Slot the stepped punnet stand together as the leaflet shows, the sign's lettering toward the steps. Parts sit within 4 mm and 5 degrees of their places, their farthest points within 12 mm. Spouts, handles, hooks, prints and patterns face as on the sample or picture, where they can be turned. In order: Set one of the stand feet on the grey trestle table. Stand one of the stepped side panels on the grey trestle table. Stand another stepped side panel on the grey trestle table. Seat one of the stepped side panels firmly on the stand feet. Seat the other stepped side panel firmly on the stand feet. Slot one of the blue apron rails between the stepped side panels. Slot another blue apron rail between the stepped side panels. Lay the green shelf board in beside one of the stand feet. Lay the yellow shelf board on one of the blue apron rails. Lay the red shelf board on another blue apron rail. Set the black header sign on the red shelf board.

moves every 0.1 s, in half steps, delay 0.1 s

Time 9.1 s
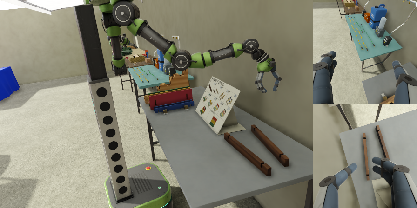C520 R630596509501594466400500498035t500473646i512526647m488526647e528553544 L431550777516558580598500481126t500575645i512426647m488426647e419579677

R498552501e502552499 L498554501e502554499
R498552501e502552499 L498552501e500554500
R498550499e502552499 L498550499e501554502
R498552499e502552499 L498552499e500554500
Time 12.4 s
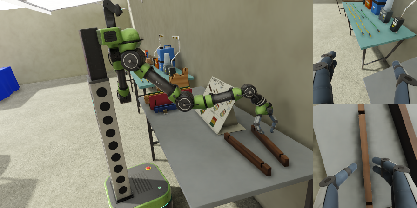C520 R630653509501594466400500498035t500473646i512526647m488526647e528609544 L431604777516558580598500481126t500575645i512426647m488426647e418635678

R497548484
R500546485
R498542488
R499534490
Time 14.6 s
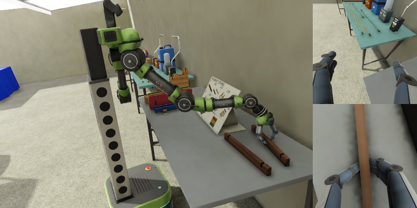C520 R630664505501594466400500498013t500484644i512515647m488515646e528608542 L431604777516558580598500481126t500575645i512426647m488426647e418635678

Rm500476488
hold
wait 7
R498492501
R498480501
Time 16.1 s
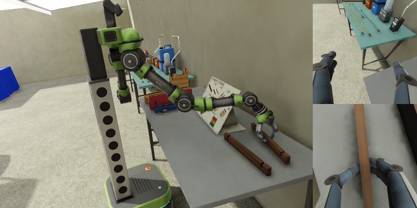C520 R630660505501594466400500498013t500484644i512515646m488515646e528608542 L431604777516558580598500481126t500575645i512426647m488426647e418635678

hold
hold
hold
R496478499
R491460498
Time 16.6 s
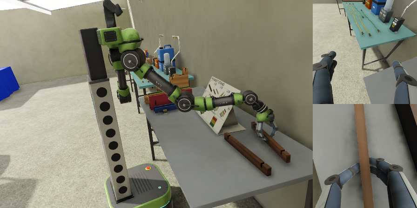C520 R630659505501594466400500498013t500484644i512515646m488515646e528608542 L431604777516558580598500481126t500575645i512426647m488426647e418635678

R470442497501502504500
R441438492500502508500
R406444484500502508500
R380454477500502506500
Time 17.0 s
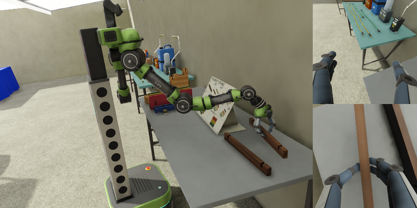C520 R620649504497594466400497499013t500484644i512515646m488515646e524612542 L431604777516558580598500481126t500575645i512426647m488426647e418635678

R364464472
R357470468498500501500
R356474464497496497500
R354478460496494495500
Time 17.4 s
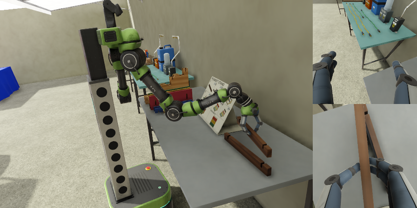C520 R601645499498594465400497499013t500484644i512515646m488515646e508624542 L431604777516558580598500481126t500575645i512426647m488426647e418635678

R354482458498492494500
R353488456499490496500
R355494456499488498500
R357498455500486500500t500527486i500475488m500475488
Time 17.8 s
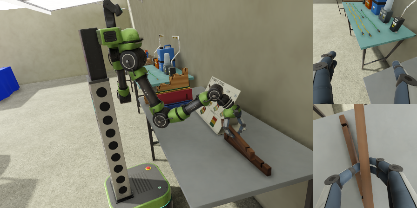C520 R574642491503593465400501492013t500484644i512515646m488515646e490631543 L431604777516558580598500481126t500575645i512426647m488426647e418635678

R357504455502484501500
R357508455503484503500
R356512458504484505500
R356514459504486505500
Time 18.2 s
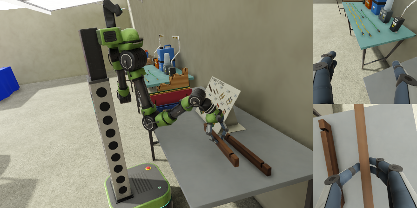C520 R554644484505594466401500484013t500484644i512515646m488515646e475635546 L431604777516558580598500481126t500575645i512426647m488426647e418635678

R357516461502488506500
R361520460502490506500
R371530459498494507500
R389544462
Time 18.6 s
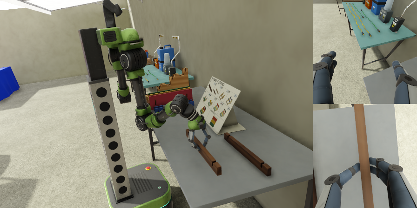C520 R531647478505594467403498478013t500484644i512515646m488515646e466636552 L431604777516558580598500481126t500575645i512426647m488426647e418635678

R423558473495500504500
R456566484
R483562493
R493552498
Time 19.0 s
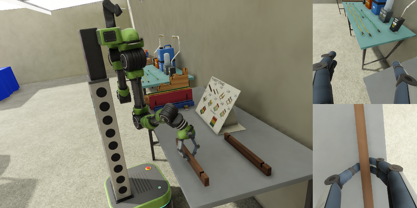C520 R521658474504594465403496478013t500484644i512515646m488515646e461636558 L431604777516558580598500481126t500575645i512426647m488426647e418635678

R498532499
hold
hold
hold
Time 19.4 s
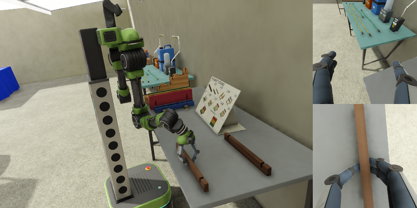C520 R521662474503594465403495478013t500484644i512515646m488515646e460636560 L431604777516558580598500481126t500575645i512426647m488426647e418635678

R500498500
hold
hold
hold
R500498500
R502498499
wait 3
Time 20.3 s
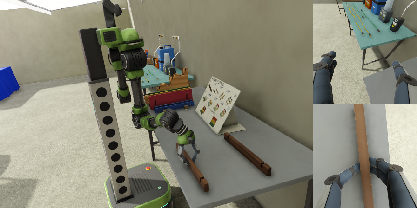C520 R521661474503594465403495478013t500484644i512515646m488515646e461636559 L431604777516558580598500481126t500575645i512426647m488426647e418635678

R498506499501500498500
R498510501503500495500
R496514501
R498512501
R498512499
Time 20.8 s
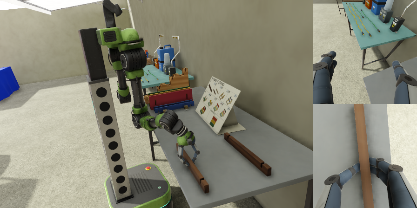C520 R521663474505594466403498478013t500484644i512515646m488515646e460636560 L431604777516558580598500481126t500575645i512426647m488426647e418635678

R499510498
hold
hold
hold
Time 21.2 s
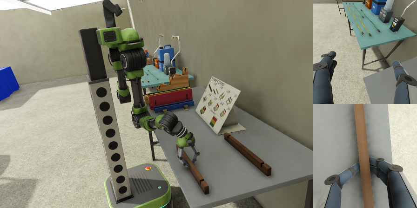C520 R521664474506594466403498478013t500484644i512515646m488515646e460636560 L431604777516558580598500481126t500575645i512426647m488426647e418635678

Rt500520491i500480491m500481492
Rt500507498i500493498m500493498
Rt500499500i500501500m500501500
Rt500498500i500502500m500502500
Rt500498500i500504500m500503500
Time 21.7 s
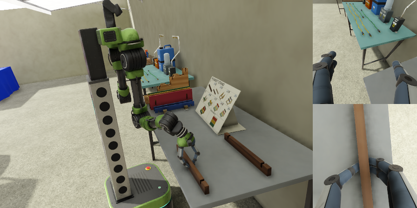C520 R521664474506594466403498478017t500482645i512516647m488516647e460636560 L431604777516558580598500481126t500575645i512426647m488426647e418635678

Rt500497500i500504500m500504500
Rt500494500i500506500m500506500
hold
Rt500497501
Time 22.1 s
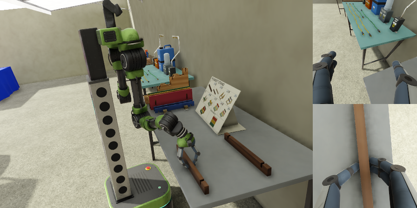C520 R521665474505594466403498478028t500477645i512522647m488522647e460636560 L431604777516558580598500481126t500575645i512426647m488426647e418635678

hold
hold
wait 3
R497482505t500501500
R495466512
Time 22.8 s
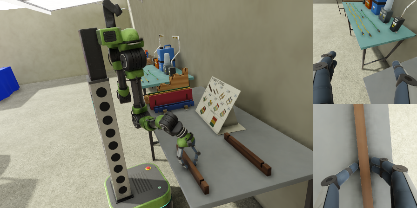C520 R521664474505594466403498478030t500476646i512523647m488523647e460636560 L431604777516558580598500481126t500575645i512426647m488426647e418635678

R495448518
R497440524
R502438535
R512444548502498501500
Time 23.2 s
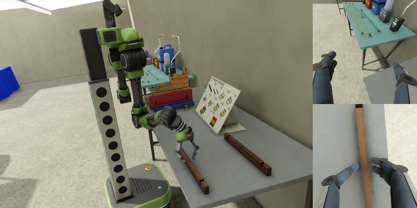C520 R520655478506594466403498478029t500477646i512523647m488523647e460636561 L431604777516558580598500481126t500575645i512426647m488426647e418635678

R528460573504498505500
R546476597505496509500i500499500
R555490615505494511500
R559498626503492511500
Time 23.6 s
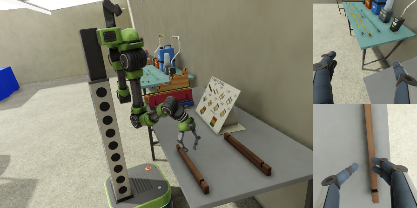C520 R527650492502595468403494476029t500477646i512523647m488523647e457636562 L431604777516558580598500481126t500575645i512426647m488426647e418635678

R555504634502490512500
R549506638499488511500
R544506639495484510500
R538504641492482509500
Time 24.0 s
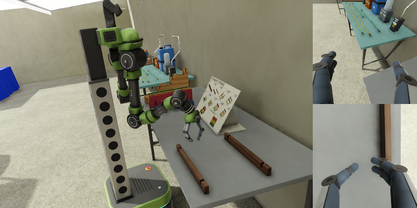C520 R536651518497594466406486469029t500477646i512522647m488523647e452636562 L431604777516558580598500481126t500575645i512426647m488426647e418635678

R528502644490482509500
R523498646489480505500
R515494648487478504500
R511490647485476500500
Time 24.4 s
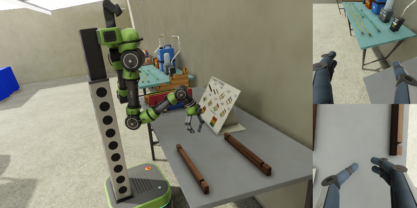C520 R540651539498592460410481461029t500477646i512522647m488523647e449636557 L431604777516558580598500481126t500575645i512426647m488426647e418635678

R502486648485474498500
R498482647486474494500
R492478647487472491500
R487476644489472491500
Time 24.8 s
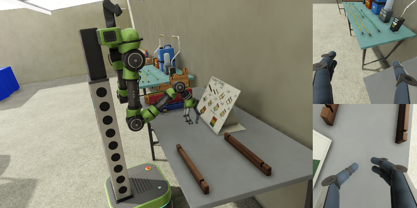C520 R540648563506587452416478450029t500477646i512522647m488523647e451636552 L431604777516558580598500481126t500575645i512426647m488426647e418635678

R482474643493470490500
R478472642495470489500
R475470641498468488500
R473470640498466488500
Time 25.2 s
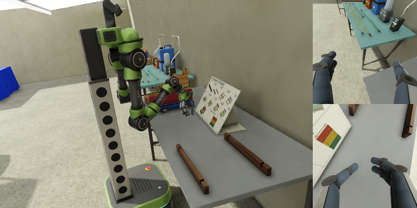C520 R537643587520584450424481437029t500477646i512522647m488523647e458636553 L431604777516558580598500481126t500575645i512426647m488426647e418635678

R473472640500464487500
R471472640503464489500
R471474640505464490500
R473474640508462491500
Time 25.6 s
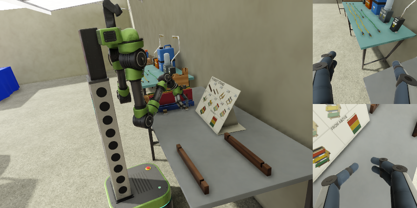C520 R533639611536582456438486423029t500477646i512522647m488523647e464636559 L431604777516558580598500481126t500575645i512426647m488426647e418635678

R475474639508462491500
R477474638508462491500
R477476638507462489500
R477476640507462489500
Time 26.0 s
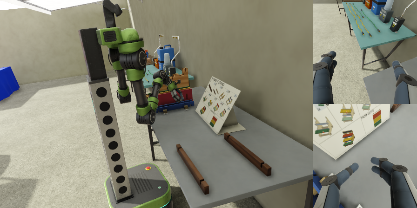C520 R529634637550581470457493410029t500477646i512522647m488523647e467635570 L431605777516558580598500481126t500575645i512426647m488426647e418635678

R475478639508464491500
R475478639508466491500
R473478640508466491500
R472476638507466489500
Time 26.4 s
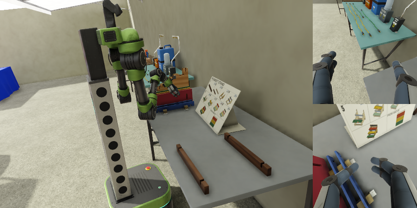C520 R525631658558579481473497404029t500477646i512522647m488523647e469633581 L431604777516558580598500481126t500575645i512426647m488426647e418635678

R470474638507468489500
R468474637507470488500
R466472638507470488500
R463472636505472488500
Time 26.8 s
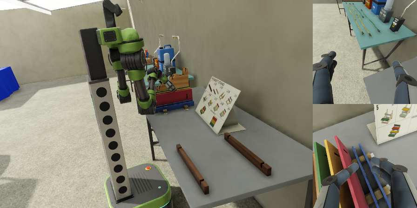C520 R521627682565575495491501400029t500477646i512522647m488523647e469629594 L431604777516558580598500481126t500575645i512426647m488426647e418635678

R461470635505472488500
R458470633504474486500
R456468632504474486500
R455468630502474485500
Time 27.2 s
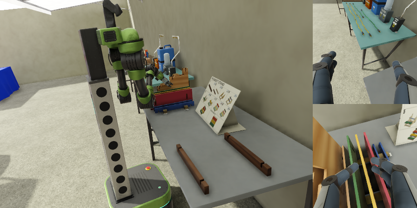C520 R513621708571570507507503400029t500477646i512522647m488523647e467622607 L431604777516558580598500481126t500575645i512426647m488426647e418635678

R455468630499476484500
R464472625499478484500
R488490606500482485500
R515510577499486490500
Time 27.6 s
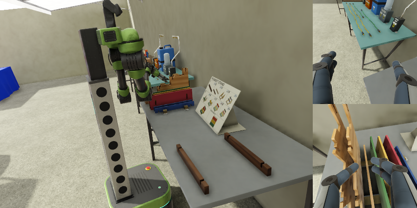C520 R508618728576563515519501402029t500477646i512522647m488523647e465612620 L431605778516558580598500481126t500575645i512426647m488426647e418635678

R532524545
R535526521
R525518507
R513508500
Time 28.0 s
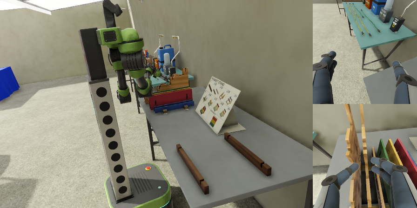C520 R514622733577562517522500402029t500477646i512522647m488523647e468609623 L431604777516558580598500481126t500575645i512426647m488426647e418635678

hold
hold
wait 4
R498496494
hold
